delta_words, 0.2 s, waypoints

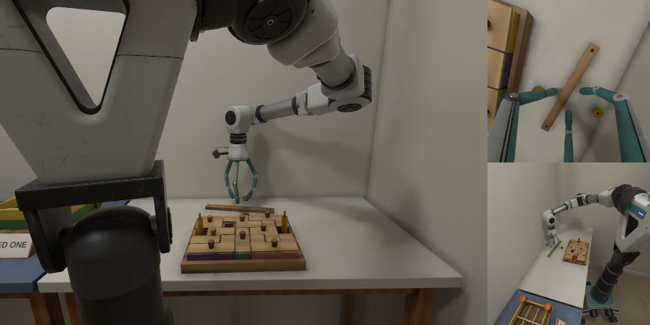R -20 333 825, 0 100 -1, 18 1 98, 52, tips 0 -32 199, 28 16 200, -28 16 199. Base. Camera 382, 0 24 97, 100 1 0

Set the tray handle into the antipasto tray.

R left 1 down 2 tipaway 0 open 1t500500500i500500500m500500500 B500500500
